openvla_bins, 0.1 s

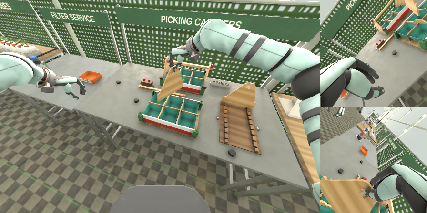R 65 -186 521, -10 54 84, -77 -58 28, 1, tips 14 33 104, 17 47 105, 3 45 105. L -361 -53 495, 0 66 75, -34 71 -62, 18, tips 13 -24 105, 18 -55 105, 3 -54 105. Base. Head 0 42. Camera 577, 0 -66 -75

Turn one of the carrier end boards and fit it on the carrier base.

109 129 129 127 120 118 0 128 128 128 128 128 128 128 128 128 128 128 128 128 128 128 57 128 128 128 128 128 128 128 128 128 128 128 128 128 128
